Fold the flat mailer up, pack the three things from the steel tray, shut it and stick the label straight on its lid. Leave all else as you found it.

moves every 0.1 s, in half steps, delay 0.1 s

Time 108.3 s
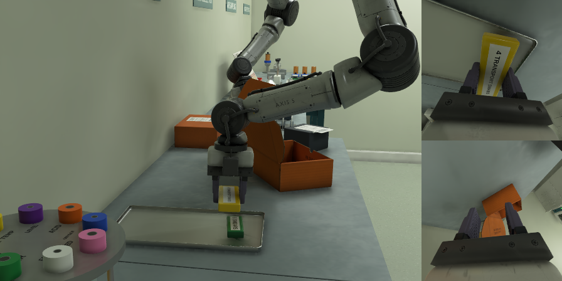C513 R537578660523581446597475502050e569489733 L517592506496600496600504500044e594513485

L604468519498488503500
L604468519498488503500
L604468519496488502500
L604466519496488502500
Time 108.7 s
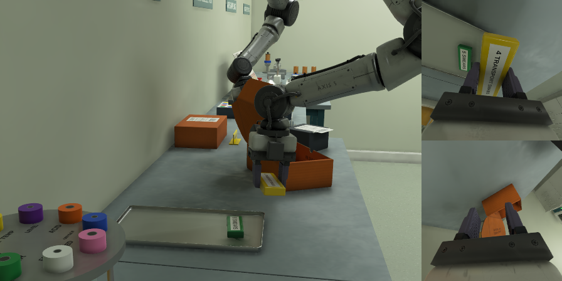C513 R537578660523581446597475502050e569489733 L539585510494600494599506509044e611502482

L604468519496486502500e565434487
L604468519496486502500e560430488
L604468519497488505500e556428491
L601468520498488503500
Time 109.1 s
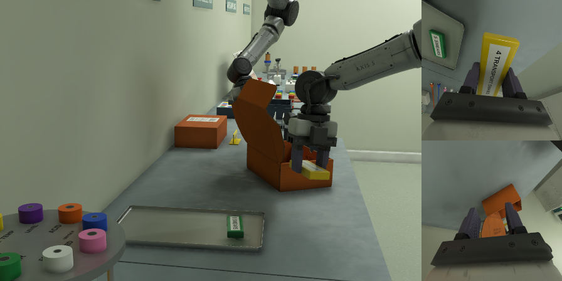C513 R537578660523581446597475502050e569489733 L561578514493599490598509518044e624488480

L600470521496488502500
L582474531496488502500
L562484544496490502500
L529496562500492500500e535518546
